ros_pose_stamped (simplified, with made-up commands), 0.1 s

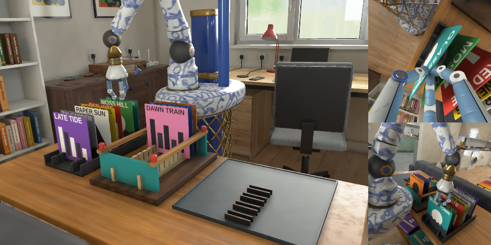R 313 -161 200, -5 0 -100, 100 -1 -5, 1, tips 0 -10 147, 7 5 146, -6 4 146. Base. Camera 1295 792 502, -80 -52 -30, -53 85 -4
pose: {position: {x: 0.3126, y: -0.1609, z: 0.2001}, orientation: {x: -0.710, y: -0.704, z: 0.020, w: 0.019}}
gripper: {position: 0.0012}
thumb: {thumb_x: 0.0000, thumb_y: -0.0101, thumb_z: 0.1465}
index: {index_x: 0.0071, index_y: 0.0046, index_z: 0.1460}
middle: {middle_x: -0.0057, middle_y: 0.0045, middle_z: 0.1464}
base: {forward: 0.0000, left: 0.0000, turn_left: 0.000}

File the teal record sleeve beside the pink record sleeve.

pose: {position: {x: 0.3126, y: -0.1589, z: 0.2139}, orientation: {x: -0.710, y: -0.704, z: 0.020, w: 0.019}}
gripper: {position: 0.0000}
thumb: {thumb_x: 0.0000, thumb_y: 0.0011, thumb_z: 0.1410}
index: {index_x: -0.0044, index_y: -0.0023, index_z: 0.1384}
middle: {middle_x: 0.0068, middle_y: -0.0035, middle_z: 0.1378}
